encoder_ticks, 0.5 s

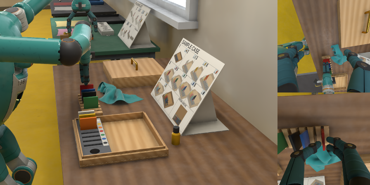R joints 102 28 -69 100 87 -90 -9, 398 70 93, -1 6 -100, -22 97 6, 12, tips 0 -15 145, 12 15 147, -12 14 146. L joints 111 97 -63 121 -62 102 55, 365 298 277, 1 0 -100, 100 0 1, 110, tips 0 64 146, 12 -63 146, -12 -63 146. Torso joints 439. Base. Camera 610 -1466 638, 1 93 -36, 100 -1 0
3210,2362,1259,3184,3040,1019,1942,12,0,-15,145,12,15,147,-12,14,146,3314,3146,1333,3430,1342,3207,2671,110,0,64,146,12,-63,146,-12,-63,146,439,0,0,2048

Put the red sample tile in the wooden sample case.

3197,2357,1248,3181,3023,1031,1939,12,0,-15,145,12,14,147,-12,14,146,3314,3146,1333,3430,1342,3207,2671,110,0,64,145,12,-63,146,-12,-63,146,439,0,0,2048
